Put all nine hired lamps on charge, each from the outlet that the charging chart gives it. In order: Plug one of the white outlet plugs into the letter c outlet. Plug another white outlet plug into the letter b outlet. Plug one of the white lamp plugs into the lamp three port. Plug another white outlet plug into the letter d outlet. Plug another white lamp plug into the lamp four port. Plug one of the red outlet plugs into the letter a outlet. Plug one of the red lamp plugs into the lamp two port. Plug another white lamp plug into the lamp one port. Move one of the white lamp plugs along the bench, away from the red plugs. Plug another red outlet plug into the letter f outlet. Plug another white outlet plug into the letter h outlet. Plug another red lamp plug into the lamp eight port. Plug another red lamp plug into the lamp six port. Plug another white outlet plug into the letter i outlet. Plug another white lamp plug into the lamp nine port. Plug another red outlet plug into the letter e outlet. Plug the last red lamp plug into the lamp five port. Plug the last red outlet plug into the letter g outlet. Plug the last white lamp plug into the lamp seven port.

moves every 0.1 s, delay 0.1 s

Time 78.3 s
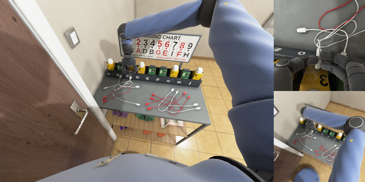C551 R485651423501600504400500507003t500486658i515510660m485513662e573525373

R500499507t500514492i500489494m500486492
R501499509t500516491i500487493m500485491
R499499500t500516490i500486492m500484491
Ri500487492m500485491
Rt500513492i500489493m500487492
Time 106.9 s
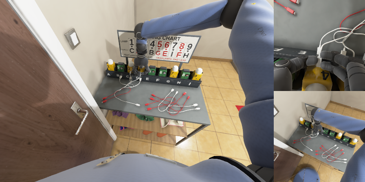C551 R508651420500600500401500510005t500485658i515511660m485514660e594524369

R499498498t500486503i500516501m500513500
Rt500490502i500511502m500511501
Rt500496500i500504501m500504501
Rm500501500
Rt500500499
hold
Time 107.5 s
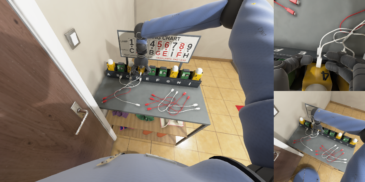C551 R508651420500600499401500510033t500472658i515527660m485527660e594524369

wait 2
R498498497
R497495488
R494491476500497500500
R488489464500488501500
R482490457500479502500e502488497
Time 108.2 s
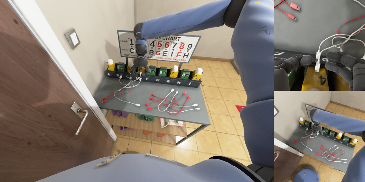C551 R506648411499600500400499503033t500472658i515526660m485527660e597522368

R472492457499470502500
R464495460498464502500
R460498464498461503500
R461498468498460503500e475494505
R462498471497460503500e470492505
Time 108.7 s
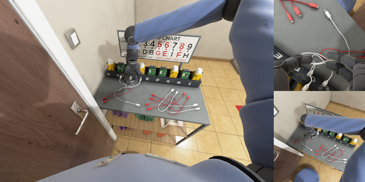C551 R490646392496600497415495447033t500472658i515526660m485527660e590518369

R462498473496459503500e465493505
R461499476496458502500e460492504
R460499477497458502500e455492503
R459501475496458502500e450492502
R459503473496460501500
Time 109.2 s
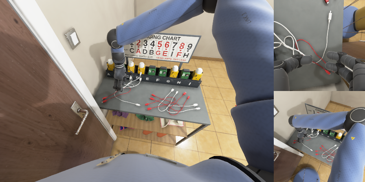C551 R469646379498599488478488403033t500472658i515526660m485527660e569512371

R458506472497463500500
R459511473497467500500
R467518478498474500500
R477524484499483500500
R487522491500491500500
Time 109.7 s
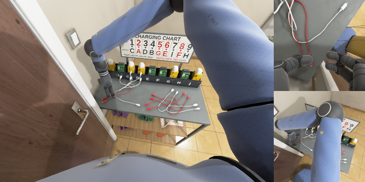C551 R449655365507598484539482409033t500472658i515526660m485527660e536513370

R493517494e488512501
R497509497e496507501
Re500504501
hold
hold
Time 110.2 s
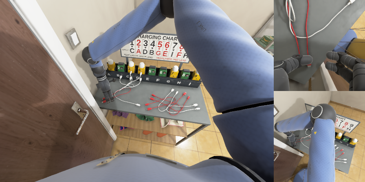C551 R447660364507598484541482411033t500472658i515526660m485527660e532515370

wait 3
R500499499
hold
hold
R500501500t500496500i500504500m500504500
R500503500t500491504i500513507m500513507
R500503499t500486512i500516516m500516516
R500503499t500481517i500515514m500515514
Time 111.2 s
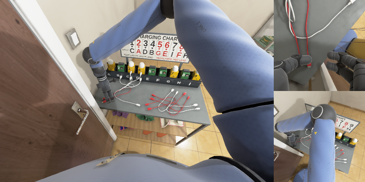C551 R447661364507598484541482411041t500468659i515531662m485531662e532516370

R500504500m500508508
R500505500i500507504m500507504
R500505499
R499505499
R499504499t500499500
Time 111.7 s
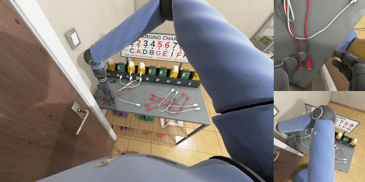C551 R447664364507598484541482410079t500449677i515550678m485550678e532519371

R500504499t500499500
R500503499
R500503499
R499502499
R499502499
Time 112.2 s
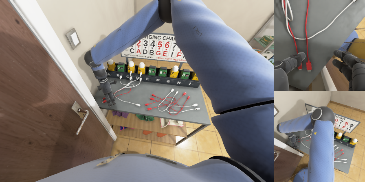C551 R447666364507598484541482411080t500448677i515550678m485550678e532520371

R500501499
R500502499
R500504499
R499505499
R496503502
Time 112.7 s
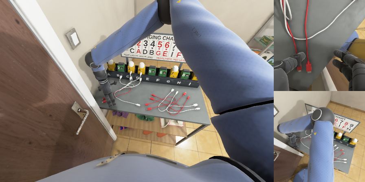C551 R447668364507598484541482411080t500448677i515550678m485550678e531521371

R493501505e493502499
R490500508e489502498
R487500511e488503498
R484500513e487505498
R485499512e488505498
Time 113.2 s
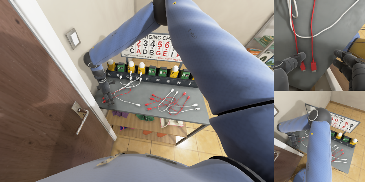C551 R443669369507598484541483410079t500449676i515550678m485550678e526523370

R492494506t500498500e493499498
R498488500
R501479497
R501475498
R501483500t500501500
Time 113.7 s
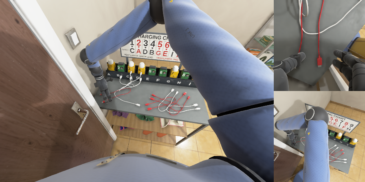C551 R440664371507598484541483411080t500448676i515550678m485550678e525519369

R500494499
hold
hold
R498501498t500504500i500496500m500496500
R498504497t500510491i500488488m500488488
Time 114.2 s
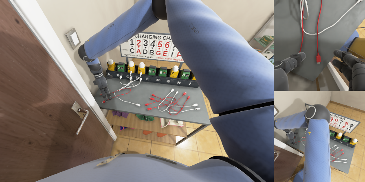C551 R440660371507598484541482410080t500448676i515550678m485550678e526517369

R497506497t500512487i500488487m500488487
R497507497t500512484i500488485m500488485
R497508496502497502500t500510489i500490491m500489491
R497508495505494503500i500490495m500490495
R498507495507492504500t500504498i500498498m500498498
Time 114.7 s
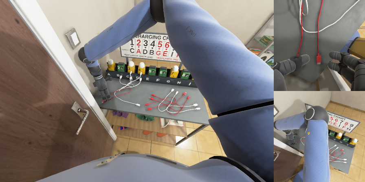C551 R439663370507599485543484411046t500465660i515533662m485533661e525519369

R498506495508491504500t500503500i500497500m500497500
R499505496507492504500t500503501i500498500
R498505496506493504500t500495505m500497500
R498506497504496503500t500502500m500499500
R498507497e497503500
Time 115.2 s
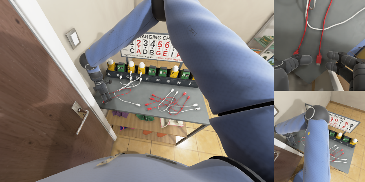C551 R438667368501600498556498417035t500469660i515527660m485527660e525518369

R498506497e496504500
R497504497
R498503497
R499503497
hold
